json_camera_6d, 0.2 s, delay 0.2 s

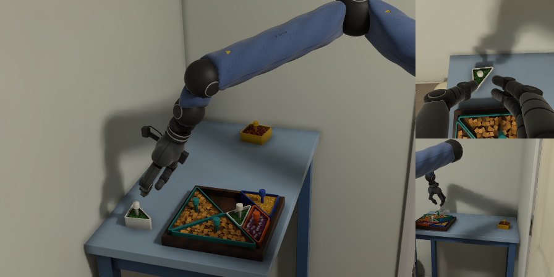R -150 123 1611, -40 72 57, 40 -42 81, 28, tips 0 -26 176, 15 24 178, -15 25 178. Base. Camera 931, -4 -90 -44
{"arm": {"position": [-0.150, 0.123, 1.611], "rotation": [-0.821, -0.557, 0.124, 0.405, -0.416, 0.815], "gripper": 0.028, "thumb": [0.000, -0.026, 0.176], "index": [0.015, 0.024, 0.178], "middle": [-0.015, 0.025, 0.178]}, "base": [0.000, 0.000, 0.000]}

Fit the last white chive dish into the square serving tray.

{"arm": {"position": [-0.189, 0.139, 1.618], "rotation": [-0.745, -0.629, 0.222, 0.552, -0.395, 0.734], "gripper": 0.028, "thumb": [0.000, -0.026, 0.176], "index": [0.015, 0.025, 0.178], "middle": [-0.015, 0.025, 0.178]}, "base": [0.000, 0.000, 0.000]}
